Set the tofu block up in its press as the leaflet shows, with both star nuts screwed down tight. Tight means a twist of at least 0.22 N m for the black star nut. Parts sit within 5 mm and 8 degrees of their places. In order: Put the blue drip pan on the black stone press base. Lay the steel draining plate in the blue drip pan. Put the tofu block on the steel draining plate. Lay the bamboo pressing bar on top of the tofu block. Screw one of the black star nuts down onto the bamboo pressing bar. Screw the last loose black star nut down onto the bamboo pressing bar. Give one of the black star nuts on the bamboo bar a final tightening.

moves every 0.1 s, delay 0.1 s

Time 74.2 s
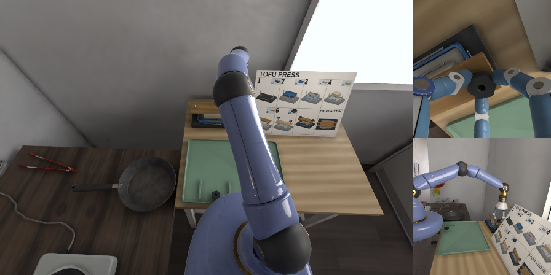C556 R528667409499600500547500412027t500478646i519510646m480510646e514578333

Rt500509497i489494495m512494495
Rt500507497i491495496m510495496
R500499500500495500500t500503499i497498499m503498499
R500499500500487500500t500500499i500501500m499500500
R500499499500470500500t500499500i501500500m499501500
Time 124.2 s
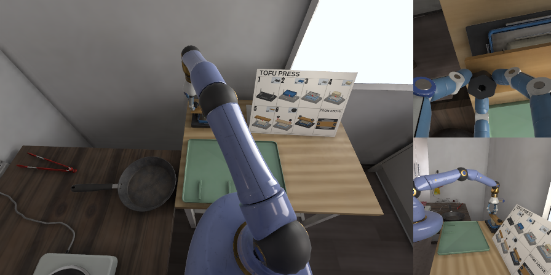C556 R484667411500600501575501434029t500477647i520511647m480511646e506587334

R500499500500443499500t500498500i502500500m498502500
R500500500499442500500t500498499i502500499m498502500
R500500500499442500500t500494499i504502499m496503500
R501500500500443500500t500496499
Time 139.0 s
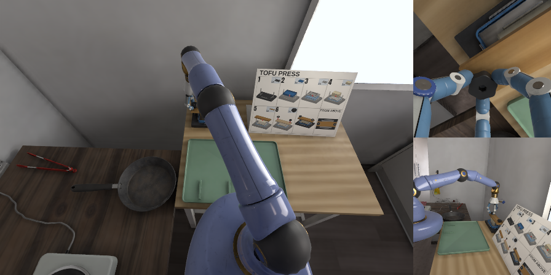C556 R484667411500600500540500408027t500479646i519510647m482512646e504588334

R500498500500487501500t500506498i493496497m507495497
R500498500500469500500t500499500i501500500m500501500
R500498499500451500500t500499500m500501500
R500499499500444500500t500498500i502500500m500501500
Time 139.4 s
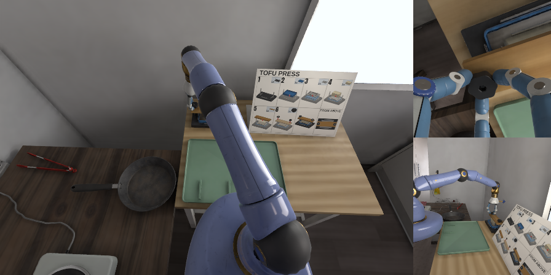C556 R484667411500600500568500427030t500478647i520512647m479512647e505588334

R501500500500443500500t500498500i502500500m499501500
R501500500500443500500t500495499i505502499m496503499
R500500500500443500500m495503499
R500500499500442500500t500496500i503502500m496502500
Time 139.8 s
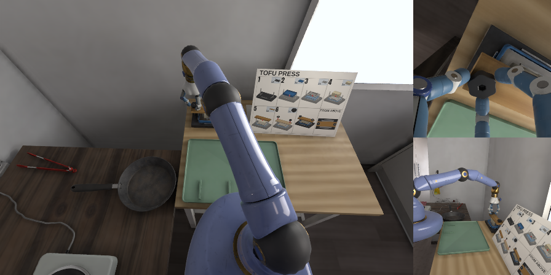C556 R484667411500600500600500505037t500474646i523513647m477514646e508587335

R500500499500443500500m499500500
R500500500500443500500
R501500500500443500500
R500500500500442500500
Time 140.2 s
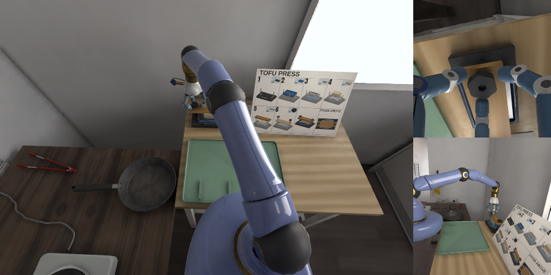C556 R484667411500600501560500580042t500471646i525515647m475514646e511587336

R500500500500443500500
R500500500500443500500
R500500500500443500500
R501500500500443500500
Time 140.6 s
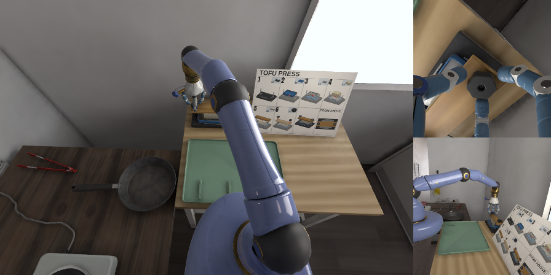C556 R484667411500600501477499597042t500471646i525515647m475514646e513587337

R500500500500443500500
R500500499500443500500
R500500499500443500500
R500499500500443499500
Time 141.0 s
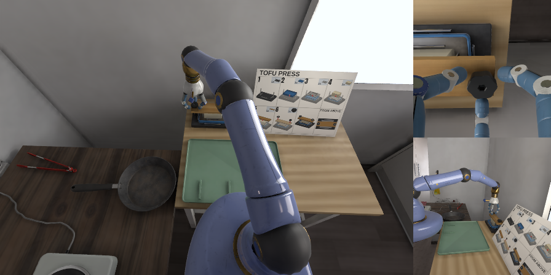C556 R484667411499600500407499536042t500471646i525515647m475514646e517588338

R500500500500442499500e508504503
R500500500500442500500
R500500500500443500500
R499500499500443500500
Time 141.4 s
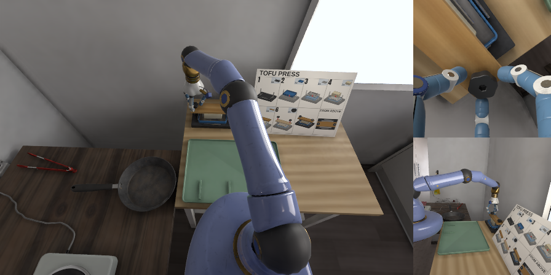C556 R484667411500600500413500451042t500471646i525515647m475514646e519590339

R500500500500443500500
R501500500500443500500
R500500500500447500500
R500499500500467500500
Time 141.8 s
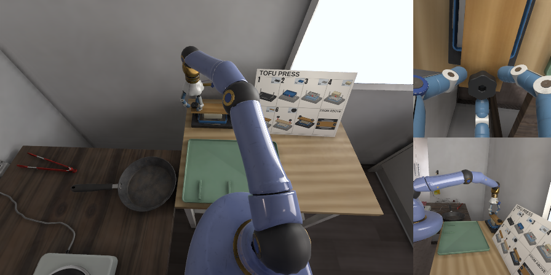C556 R484667411500600500470500404042t500471646i525515647m475514646e521591340

R500499500500489500500
hold
hold
R500501500500506500500t500502500i497498499m502499500
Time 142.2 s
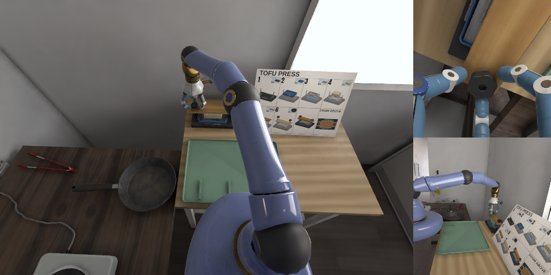C556 R484667411500600500489500401042t500471646i525515647m475514646e522591340

R500501500500511500500t500505500i495497499m503498500
R500500500500512500500i496497500m503498500
R500500500500509500500t500505500i496498500m503498500
R500500500500505500500t500505500i497498500m503498500
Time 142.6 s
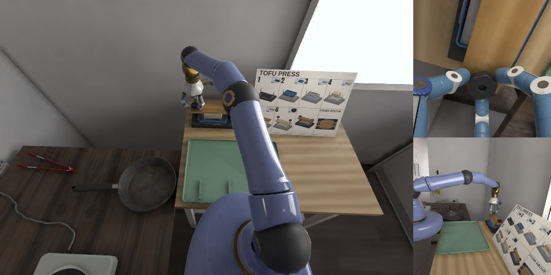C556 R484668411500600500474500403033t500476646i521512646m478512646e521591340

Rt500502500i496498500m503498500
Rt500499500i500501500m504498500
Rt500502499i499499499m501500500
Rt500510496i489494495m509495496
Rt500517493i481489490m517491491
R500500500500502500500t500517493i480489490m518490490
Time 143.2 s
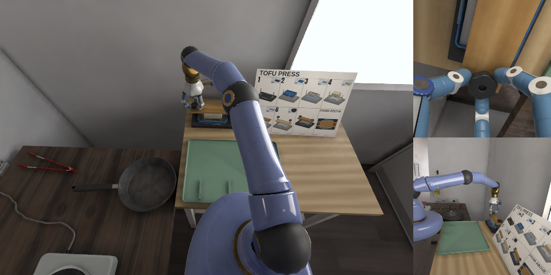C556 R484668411500600500473500404029t500478646i520512646m481511646e521591340

R500499500500509500500i481489490m517490491
R500499500500516500500t500515493
R500499499500520500500
R500499499500520500500
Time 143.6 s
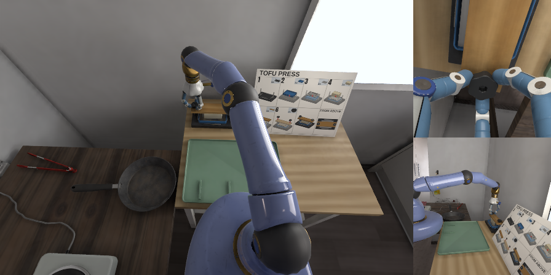C556 R484668411500600500457500410027t500479646i520511646m482511646e521591340

R500499500500521500500
R500499500500521500500t500517492i479487488m519488489
R500499499500520500500t500515493i481489490m516489491
R500499499500520500500
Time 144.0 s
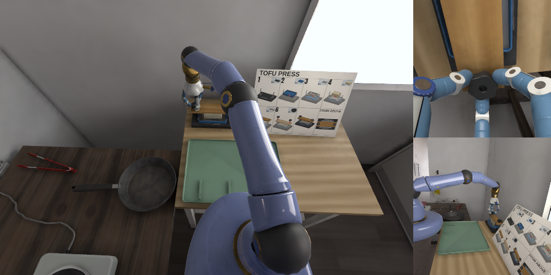C556 R484668411500600500434500425027t500479646i519511646m482511646e520591339

R500499500500520500500
R500499500500520500500m517490491
R500499500500520500500
R500499500500520500500
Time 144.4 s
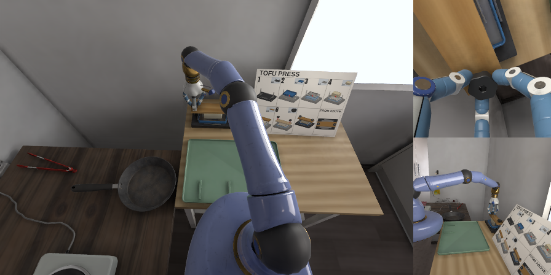C556 R484668411500600500414500449027t500479646i519511646m481511646e519590339

R500499499500521500500
R499499499500520500500
R499499500500520500500
R500499500500520500500
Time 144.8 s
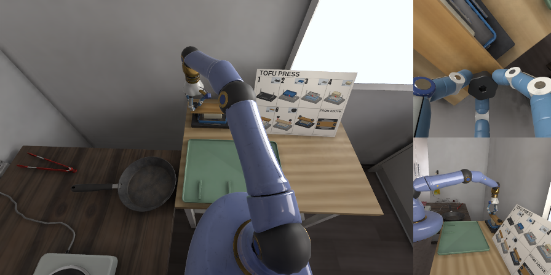C556 R484668411500600500403500478027t500479646i519511646m482511646e518590339

R500499500500521500500t500517492i479488488m519488489
R500499500500521500500t500516493i481489490m517489491
R499499500500520501500t500515493m516490491
R499499500500520500500t500517492i479488488m519488489
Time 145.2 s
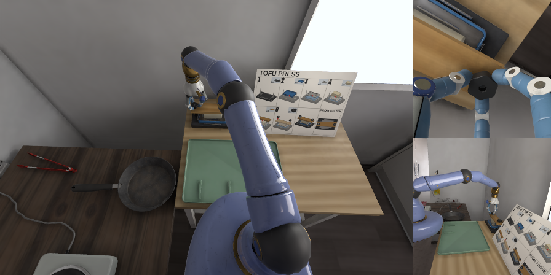C556 R484668411500600500401500513027t500479646i519511646m482511646e517589338

R499499500500520500500t500516492i480488489m517489490
R499499500501520500500t500518491i478487487m520487488
R500499500501520500500t500521490i475486485m522486486
R500499500500520500500t500522489i474486484m523486485
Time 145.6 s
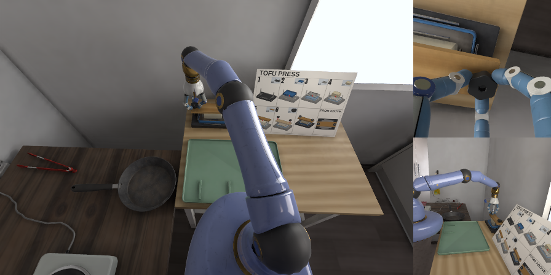C556 R484668411500600500408500539027t500478646i519510646m482510646e516589338

R500499500500520500500
R499499500500520501500
R499499500500521500500
R499499500500520500500
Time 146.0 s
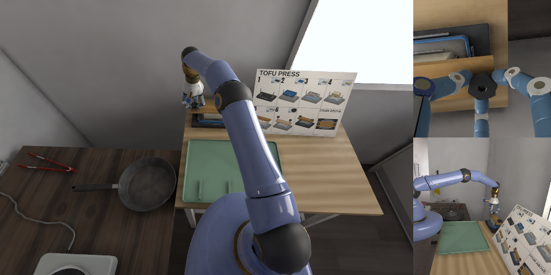C556 R484668411500600500427500568026t500479646i519511646m482510645e515589338

R499499500500520500500
R500499500500520500500i476485485
R500499500500521500500
R500499500501521500500
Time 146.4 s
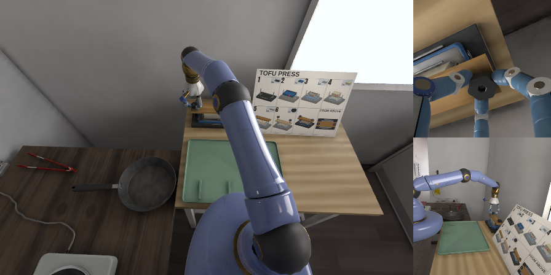C556 R484668411500600500451500587026t500479646i519510646m482510645e514589337

R499499500501520500500t500519491i478487487m520487488
R499499500500520500500t500516493i481489490m517489491
R499499500500520500500t500519491i479488488m520488488
R499499500500520500500t500521490i476487486m522486486
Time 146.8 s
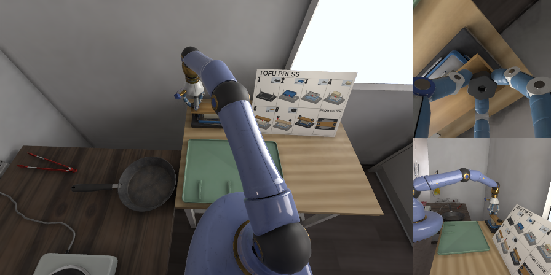C556 R484668411500600500477500597027t500478646i519510646m482510646e513588337

R499499500500520500500t500522489i475486485m523485485
R499499500500521501500
R499499500500521501500
R499499500500520500500
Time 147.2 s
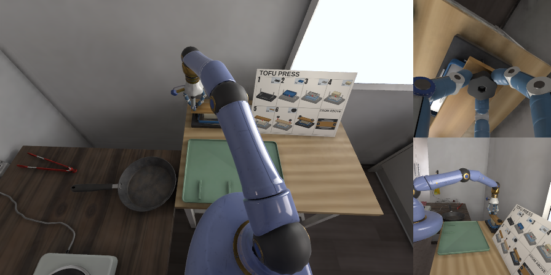C556 R484668411500600500508500600027t500479646i519510646m482511646e513588337

R499499500500520500500
R499498500501520500500
R499498500501515500500i473489485m521483485
R499499501500510500500
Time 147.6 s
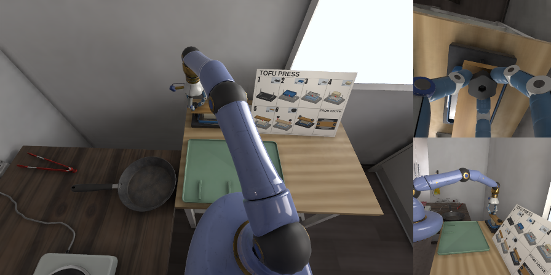C556 R484668411500600500540500592027t500479646i521508646m483513645e512587336

R499499501500508500500m520481485
R500500500500498500500
Ri472491484m519480485
hold
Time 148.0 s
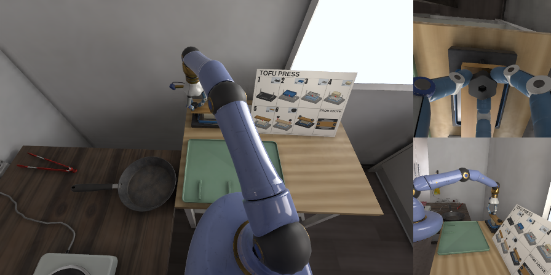C556 R484668411500600500543500590027t500479646i520509646m483512645e512588336

hold
hold
R500499500501504500500
R500499500501508499500
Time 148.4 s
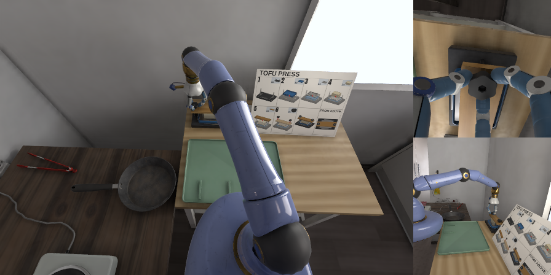C556 R484668411500600500543500590027t500479646i520509646m483511645e512588336

R500499500500509499500t501522489i472491484m519480485
R500499500500508500500
R500499500500507500500
R500500500500499500500t501522489i471492484m519478485
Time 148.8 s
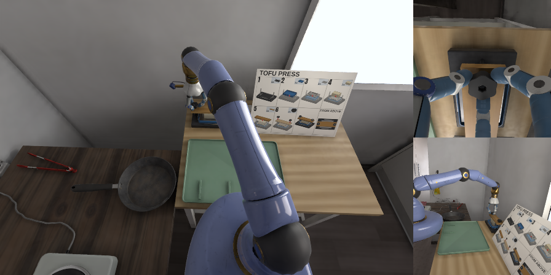C556 R484668411500600500553500585027t500479646i520509646m483512645e511588336

R500500500500497500500
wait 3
Rt501519491i475492487m517481487
Rt500508497i489497496m507492496
Rt500499500i500500501m500500501
Rt500499500i501501500m499500500
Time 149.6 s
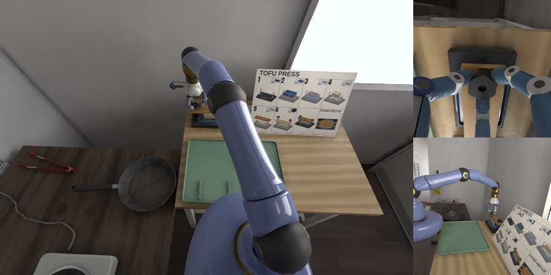C556 R484668411500600500550500586028t500478646i521509646m482512646e511588336

Rt500498500i501501500m498500500
Ri501501499m498500499
Rt500496500i503503500m496501500
Rt500494500i504505500m494502500
Rt500495500i503504500
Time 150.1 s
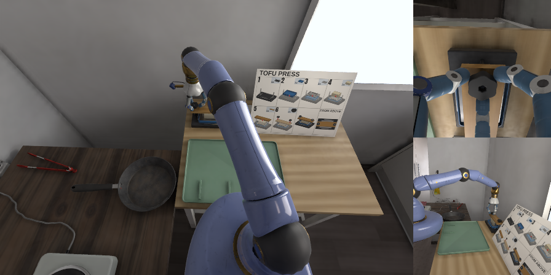C556 R484668411500600500551500586036t500474647i524511646m478513646e511588336

hold
R501499500
R504490499500499500500
R509480499500497500500
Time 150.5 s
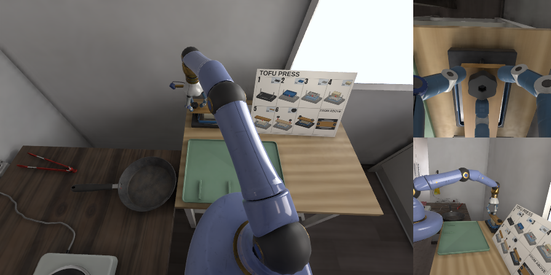C556 R485668411500600500551500586044t500470647i526514646m474515646e511588336

R524478499500492500500
R542484498500486500500
R553490497500483500500
R557494496499481500500
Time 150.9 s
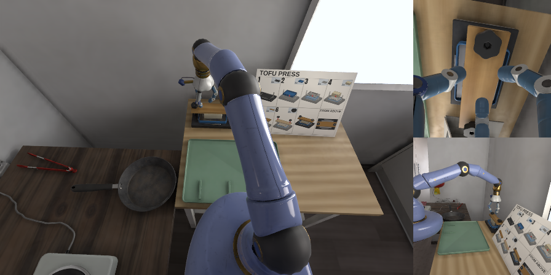C556 R498660410500600501537499593044t500470647i526515646m474515646e518578334

R556499496499481500500
R554504497500482500500
R545509498500485499500
R533513498499489499500
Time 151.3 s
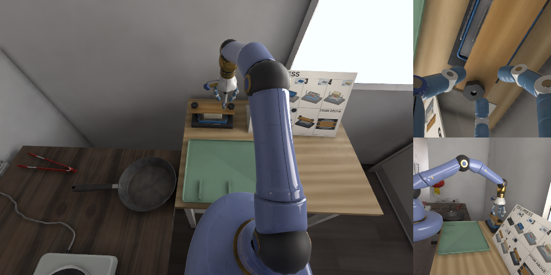C556 R522660409500600501510499599044t500470647i526515646m474515646e531571333

R518516499499494500500
R507516499
R501510500
hold
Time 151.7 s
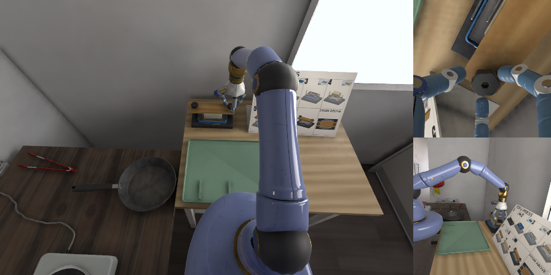C556 R528667408500600500502500600044t500470647i526515646m474515646e537573334

hold
R499500501500499500500t500502500i499500500m501500500
R498501502500498500500t500505500i496498500m503498500
Rt500505500
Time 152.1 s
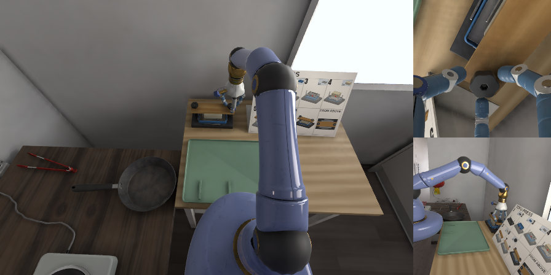C556 R528667409500600500501500600043t500471647i526515646m475515646e537573334

Rt500505500i496498500m503498500
R500499500t500505500i496498500m503498500
Rt500505500i496498500m503498500
Rt500501500i496498500m503498501
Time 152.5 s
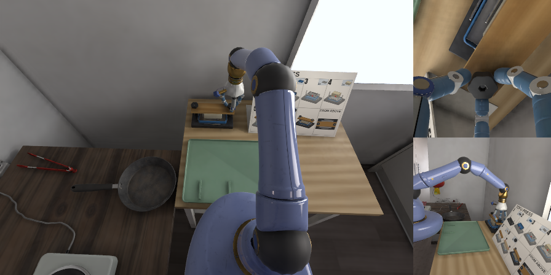C556 R528667409500600500500500600031t500477647i521512647m479512647e536574334

Rt500502499i499500499m500501500
Rt500510496i490494495m510495496
R500500500500503500500t500518492i480488489m519489489
R500500500501506500500t500523488i474485484m526485484
R500499501501508500500t500522489
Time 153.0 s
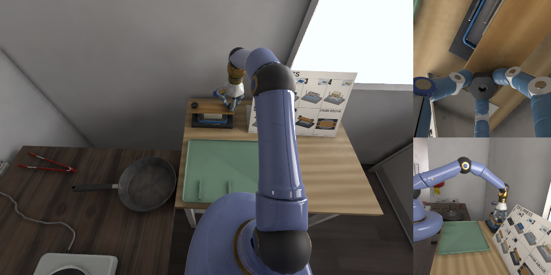C556 R528668409500600500504500600028t500479646i520511646m480511646e536574334

R500499501500508500500t500521489
R500499501500508500500i474488485
R500499501500508500500m523485486
R500499501500508500500
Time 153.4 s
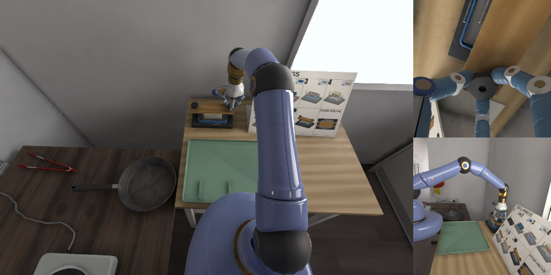C556 R528668409500600500517500599027t500480646i520509646m481512646e535574334

R500499500500508500500
R500499500500508500500i473489485
R500499501500508500500
R500499501500508500500
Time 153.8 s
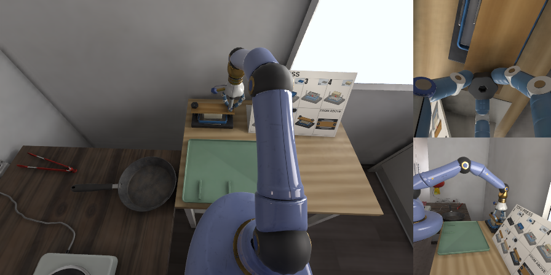C556 R528668409500600500529500596027t500480646i520510646m481511646e534574334

R500499500501508499500
R500499500501509499500
R500499501500509500500
R501499501500508500500
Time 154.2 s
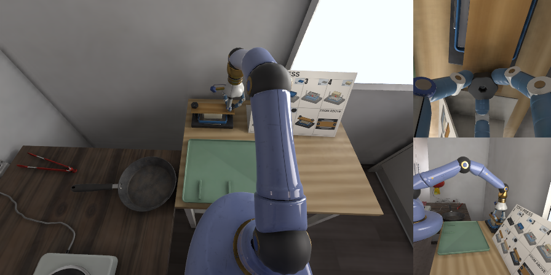C556 R528668409500600500541500591027t500480646i520510646m481511646e533573334

R501499500500508500500i473489485m524484485
R501499500500508500500
R501499500500508500500
R500499500500508500500
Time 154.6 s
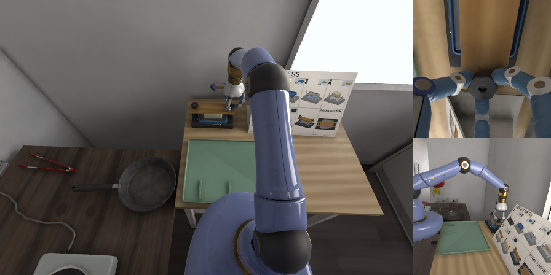C556 R528668409500600500551500586027t500480646i519510646m481511646e533573334

R500499500500508500500
R501499500500508500500
R501499500500508500500
R501499500500508500500
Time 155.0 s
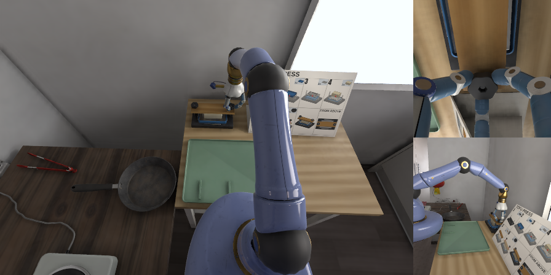C556 R528668409500600500560500580027t500480646i519510646m481511646e532573334

R501499500500508500500
R501499500500508500500
R501499500500508500500
R501499500500508500500
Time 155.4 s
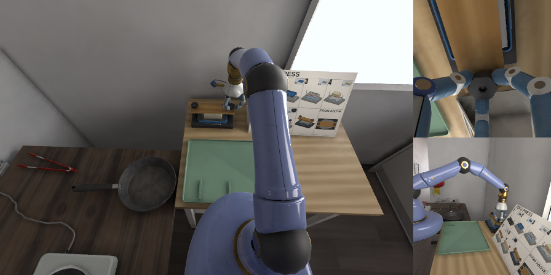C556 R528668409500600500569500572027t500480646i519510646m481511646e532574334

R501499500500508499500
R501499500500509499500
R501499500500509500500
R501499500500508500500
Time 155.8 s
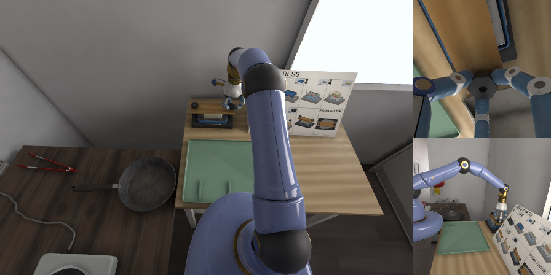C556 R528668409500600500578500563027t500480646i519510646m481511646e531574334

R501499500500508500500t500520490i473490485m523484485
R501498500500508500500
R501498500501508500500
R501499500501508500500
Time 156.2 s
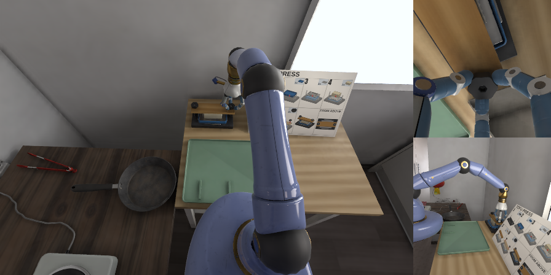C556 R528668409500600500585500553027t500480646i519511646m480511646e530574334

R501499500500508500500
R501498500500508500500
R501498500500508499500
R501499500500508499500
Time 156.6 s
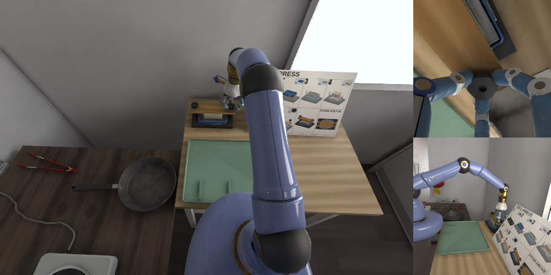C556 R528668409500600500590500543027t500480646i519511646m481511646e529574334

R501499500500508500500
R501498500500509500500
R501498500500509500500
R501499500500508500500
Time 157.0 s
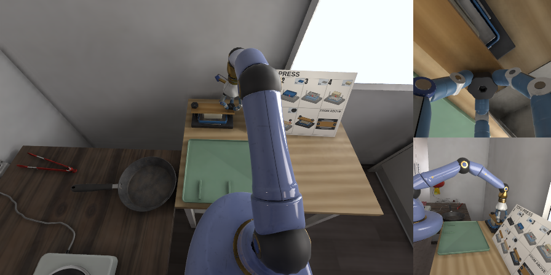C556 R528668409500600500595500531027t500480646i519511646m480511646e528574334

R501499499500508500500
R501498499500508500500
R501498500500508500500
R501498500500508500500
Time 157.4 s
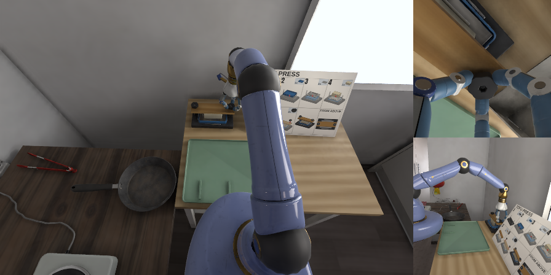C556 R528668409500600500598500518027t500480646i519511646m481511646e528574334

R501498499500508500500
Ri474488485
hold
hold
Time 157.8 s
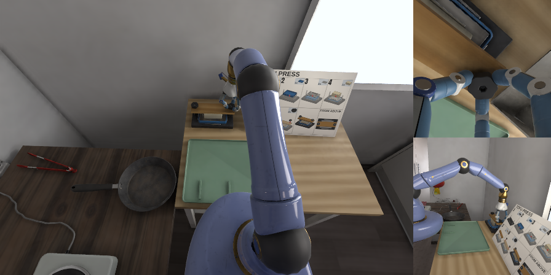C556 R528668409500600500599500511027t500480646i519511646m481511646e527574334

R501499500500509499500
R501498500500517499500
R501498499500520500500
R501499499500520500500
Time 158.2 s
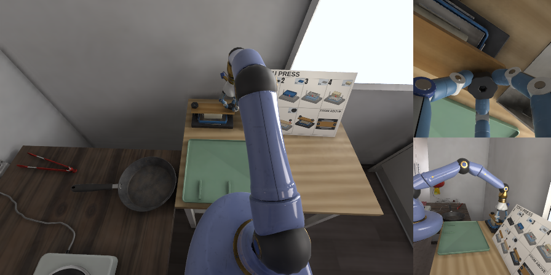C556 R528668409500600500600500495027t500480646i519511646m481512646e526574334

R500498499500520500500
R501498499500520500500
R501498499500520500500i473490485m522482484
R501498499500519500500
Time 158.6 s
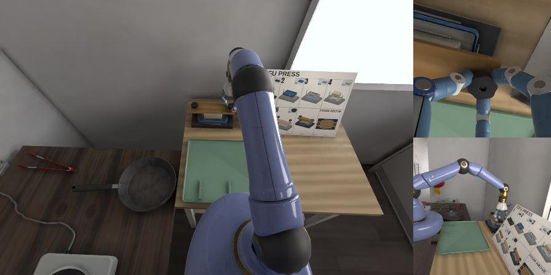C556 R528668409500600500594500466027t500480646i520510646m482512646e524575334

R500498499500520500500
R500498499500520499500
R500498499500520499500i472491485m521481485
R501498499500520500500
